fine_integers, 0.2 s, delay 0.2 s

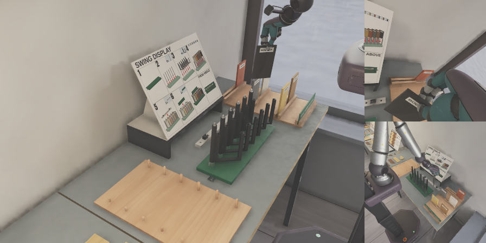R 458 -125 330, 8 -1 -100, 78 -62 7, 3, tips 15 39 124, 23 56 125, 6 56 124, -10 42 56, -22 42 51. Base. Camera 31 1121 773, 47 -71 -53, -83 -56 1
45762,-12458,33041,27911,13472,1113,263,1521,3857,12365,2307,5632,12517,609,5609,12449,-997,4241,5611,-2171,4177,5118,0,0,0

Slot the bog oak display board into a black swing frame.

40175,-7902,32804,28737,11941,948,0,1730,5897,11510,2157,4673,12101,547,4647,11990,-1042,4193,5660,-2107,4089,5185,-5,13,-1
